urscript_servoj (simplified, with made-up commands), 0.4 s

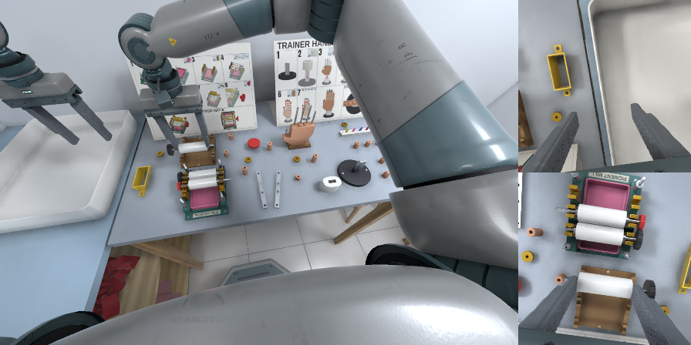R joints 110 0 -103 91 -71 77 -93, 538 120 118, 1 0 -100, 2 100 0, 82. L joints 111 60 -102 101 -79 93 -140, 582 399 148, 1 0 -100, 2 100 0, 80. Torso joints 605. Camera 127 -11 499, 56 -11 -82, -19 -98 0
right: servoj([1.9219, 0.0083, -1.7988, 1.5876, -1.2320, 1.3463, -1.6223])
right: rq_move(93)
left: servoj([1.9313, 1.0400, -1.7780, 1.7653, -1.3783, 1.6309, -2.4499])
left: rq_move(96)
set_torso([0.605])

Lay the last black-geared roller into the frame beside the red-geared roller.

right: servoj([2.0029, 0.0287, -1.7562, 1.9451, -1.2219, 1.2678, -1.3029])
right: rq_move(113)
left: servoj([1.9297, 1.0394, -1.7788, 1.7642, -1.3797, 1.6294, -2.4507])
